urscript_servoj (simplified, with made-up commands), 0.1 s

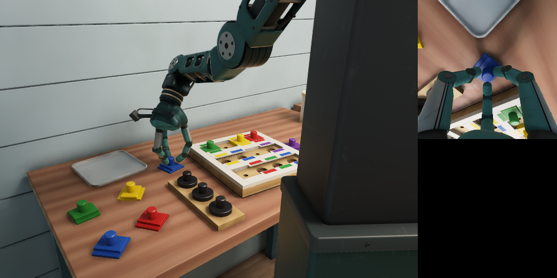R joints -32 34 45 36 -96 65, 420 290 34, 0 0 -100, 82 -57 0, 27, tips 0 -21 152, 18 11 153, -19 11 152. Torso joints 799. Base. Camera -386 212 411, 93 -3 -37, -4 -100 0
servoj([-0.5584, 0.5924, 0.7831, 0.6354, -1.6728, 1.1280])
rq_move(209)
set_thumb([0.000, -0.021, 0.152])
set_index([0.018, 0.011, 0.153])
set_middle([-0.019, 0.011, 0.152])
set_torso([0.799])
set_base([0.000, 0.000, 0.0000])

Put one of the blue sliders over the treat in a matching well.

servoj([-0.5596, 0.6003, 0.7552, 0.6347, -1.6548, 1.1165])
rq_move(226)
set_thumb([0.000, -0.016, 0.152])
set_index([0.014, 0.008, 0.152])
set_middle([-0.014, 0.008, 0.152])
set_base([0.000, 0.000, -0.0004])
